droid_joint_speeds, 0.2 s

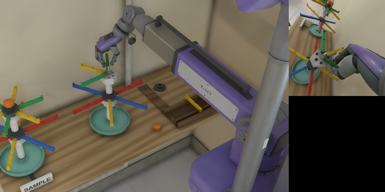R joints -6 96 145 28 -76 -59, 709 154 282, 1 -7 -100, 46 88 -5, 15, tips 15 31 122, 23 62 123, 10 61 123, -8 29 65, -17 31 56. Torso joints 660. Base. Camera -457 808 1297, 61 -44 -66, -56 -83 3

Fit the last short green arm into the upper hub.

[0.12, 0.14, -0.048, 0.04, -0.08, 0.07, 0.80, 0.000, 0.001, 0.005, 0.005, -0.003, -0.001, -0.008, 0.005, -0.001, -0.004, -0.001, 0.037, -0.003, -0.004, 0.019, 0.000, 0.000, 0.000, 0.00]
